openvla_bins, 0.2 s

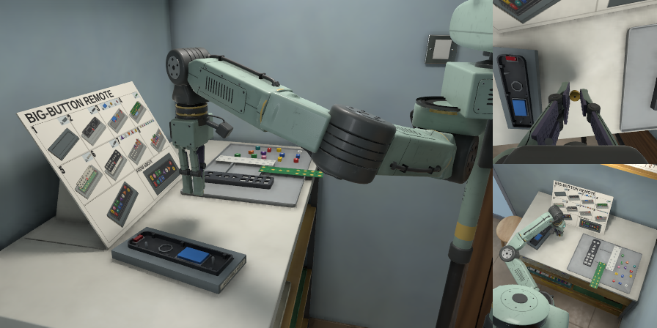R -107 42 836, 1 94 35, 38 -32 86, 18. Camera 419, 0 -94 -34

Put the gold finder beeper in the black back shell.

115 140 97 128 130 129 21
